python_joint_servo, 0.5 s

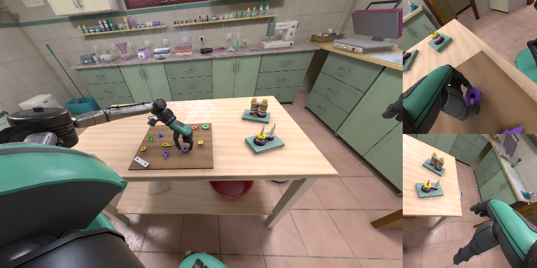R joints 106 47 -62 125 -102 106 -108, 417 -107 1144, 0 0 -100, 100 0 0, 96, tips 15 -12 123, 21 106 124, 4 106 125, -13 107 122, -28 104 102. L joints 73 79 -83 84 128 -67 -70, 434 389 830, -19 -9 -98, -43 90 0, 22, tips 15 -19 125, 15 -69 126, 7 -43 67, -9 -40 60, -21 -39 55. Torso joints 232. Base. Head 34 34. Camera 134 50 1292, 60 46 -65, 56 -83 -8
right.servo_j([1.854, 0.812, -1.076, 2.190, -1.787, 1.856, -1.878])
right.gripper.move(0.096)
right.move_thumb(0.015, -0.012, 0.123)
right.move_index(0.021, 0.106, 0.124)
right.move_middle(0.004, 0.106, 0.125)
right.move_ring(-0.013, 0.107, 0.122)
right.move_little(-0.028, 0.104, 0.102)
left.servo_j([1.272, 1.387, -1.441, 1.466, 2.234, -1.175, -1.229])
left.gripper.move(0.022)
left.move_thumb(0.015, -0.019, 0.125)
left.move_index(0.015, -0.069, 0.126)
left.move_middle(0.007, -0.043, 0.067)
left.move_ring(-0.009, -0.040, 0.060)
left.move_little(-0.021, -0.039, 0.055)
torso.move(0.232)
base.move(0.000, 0.000, 0.000)
head.move(0.597, 0.601)

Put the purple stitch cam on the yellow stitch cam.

left.servo_j([1.319, 1.449, -1.404, 1.720, 2.024, -0.886, -0.592])
left.gripper.move(0.008)
left.move_thumb(0.016, -0.025, 0.124)
left.move_index(0.016, -0.064, 0.125)
left.move_middle(0.007, -0.044, 0.066)
left.move_ring(-0.010, -0.042, 0.060)
left.move_little(-0.021, -0.041, 0.054)
